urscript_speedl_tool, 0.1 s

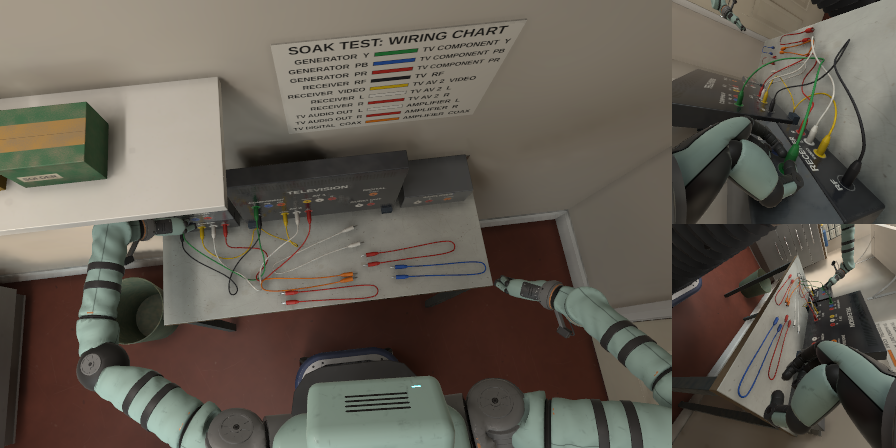R 433 1094 167, 8 91 40, -98 0 19, 8, tips 15 24 90, 15 54 92, 5 36 62. L -396 1109 320, -3 91 41, -100 -1 -5, 3, tips 18 -29 89, 16 -51 92, 6 -38 53. Base. Camera 1218, 0 96 28, 100 0 0

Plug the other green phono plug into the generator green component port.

speedl(in_tool([0.000, 0.000, 0.000, 0.00, 0.00, 0.00]), a=5) # right
rq_move(229) # right
set_thumb([0.000, 0.000, 0.000]) # right
set_index([0.000, 0.000, 0.000]) # right
set_middle([0.000, 0.000, 0.000]) # right
speedl(in_tool([0.041, -0.030, -0.109, -0.11, 0.00, -0.24]), a=5) # left
rq_move(241) # left
set_thumb([0.002, 0.028, 0.000]) # left
set_index([-0.011, -0.050, 0.005]) # left
set_middle([0.000, 0.000, 0.000]) # left
set_base([0.000, 0.000, 0.00])
